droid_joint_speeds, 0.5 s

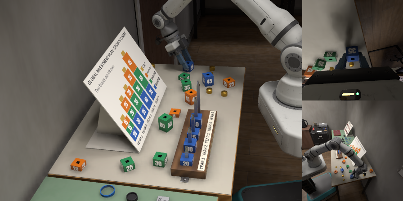R joints 48 50 85 -6 75 -10, 386 -394 29, -41 29 -87, -57 -82 0, 35. Torso joints 454. Base. Camera 594 1162 861, -2 -84 -54, -99 8 -8

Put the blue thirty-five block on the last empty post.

[-0.08, -0.31, 0.15, 0.02, 0.16, 0.01, 0.99, 0.000, 0.000, 0.000, 0.000]
